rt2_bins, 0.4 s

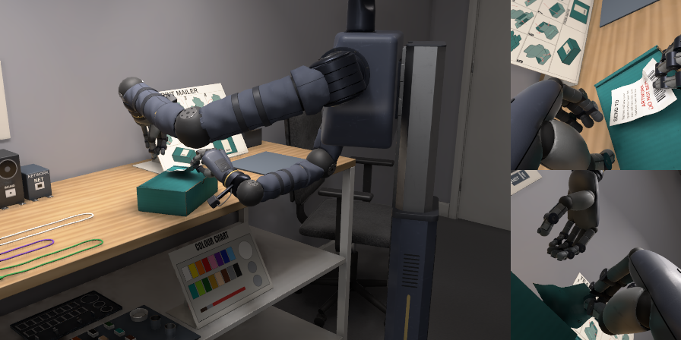R 513 -21 969, 77 -56 -30, 36 -1 93, 0, tips 18 47 122, 22 55 126, 5 53 125, -12 48 121, -28 50 109. L 616 21 1013, 0 0 -100, -6 100 0, 35, tips 15 -22 124, 21 -72 125, 4 -72 125, -13 -73 122, -27 -75 109. Base. Camera -120 1450 1418, 28 -92 -28, -96 -29 -1

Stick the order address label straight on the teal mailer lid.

0 128 128 150 128 128 128 255 128 128 128 128 128 128 128 128 128 128 128 128 128 128 128 128 128 128 128 128 128 161 128 128 128 128 128 128 128 128 128 128 128 128 128 128 128 128 128 128
